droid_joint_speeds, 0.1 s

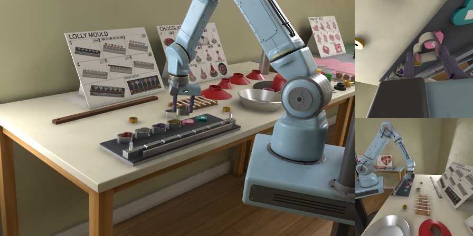R joints 19 35 -5 120 0 30 33, 466 -167 848, 1 0 -100, -94 -34 -1, 46. Torso joints 491. Base. Camera 145 1149 1303, 22 -91 -34, -96 -26 7

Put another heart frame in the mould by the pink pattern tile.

[0.05, 0.05, -0.01, 0.18, 0.19, -0.29, 0.16, 0.47, 0.000, 0.000, 0.000, 0.00]
